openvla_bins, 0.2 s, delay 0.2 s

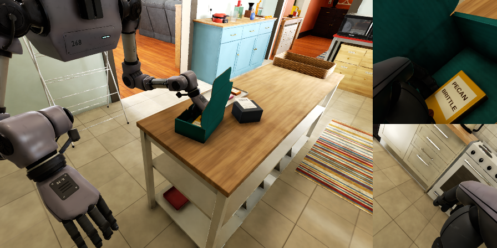R -211 207 442, -5 81 58, 85 34 -40, 96, tips 15 -12 123, 26 105 124, 5 106 125, -16 106 122, -40 102 103. L 72 -11 1004, -5 81 59, -82 -37 44, 52, tips 14 -11 124, 23 -79 125, 5 -77 126, -13 -75 122, -34 -73 109. Base. Camera 592, 5 -81 -58

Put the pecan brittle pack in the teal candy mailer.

128 128 128 128 128 128 255 128 128 128 128 128 128 128 128 128 128 128 128 128 128 128 128 128 128 128 128 128 173 128 132 128 129 124 128 128 121 128 127 122 128 126 122 128 128 128 128
